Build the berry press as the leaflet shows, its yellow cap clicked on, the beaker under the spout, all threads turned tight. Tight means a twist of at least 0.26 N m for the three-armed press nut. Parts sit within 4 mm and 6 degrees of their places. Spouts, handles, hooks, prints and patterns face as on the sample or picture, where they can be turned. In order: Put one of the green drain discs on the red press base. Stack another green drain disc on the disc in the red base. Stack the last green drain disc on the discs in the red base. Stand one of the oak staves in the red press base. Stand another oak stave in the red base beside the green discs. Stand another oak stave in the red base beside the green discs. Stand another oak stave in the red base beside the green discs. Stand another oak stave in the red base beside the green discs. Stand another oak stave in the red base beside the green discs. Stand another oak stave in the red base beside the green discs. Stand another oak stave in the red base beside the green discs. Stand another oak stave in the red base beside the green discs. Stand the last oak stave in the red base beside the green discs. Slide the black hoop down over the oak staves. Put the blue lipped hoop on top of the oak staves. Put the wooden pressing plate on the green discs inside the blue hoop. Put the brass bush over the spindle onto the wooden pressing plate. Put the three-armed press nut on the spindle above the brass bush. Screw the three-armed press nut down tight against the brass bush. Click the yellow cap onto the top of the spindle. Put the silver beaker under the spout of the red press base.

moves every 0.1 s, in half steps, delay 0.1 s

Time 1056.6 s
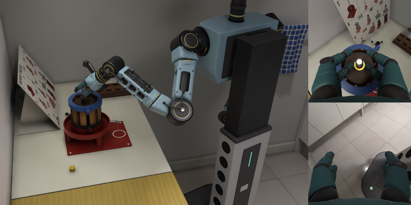C532 R636818648567572480459513410112t519434631i519566631m481566631r481434631e628712682 L428702587438570534548500588030t518523631i519477631m481480631r481519631e526698544

Lt500506500i500495500m500490500r500511500
Lt500503500i500497500m500493500r500508500
Lr500503500
L508492497
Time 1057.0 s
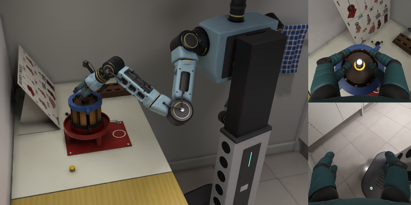C532 R636818648567572480459513410112t519434631i519566631m481566631r481434631e628712682 L428703587438570534548500588043t518530631i519471631m481471631r481529631e526698544

L519480492
L530460487
L538440484
L529416497500496500500
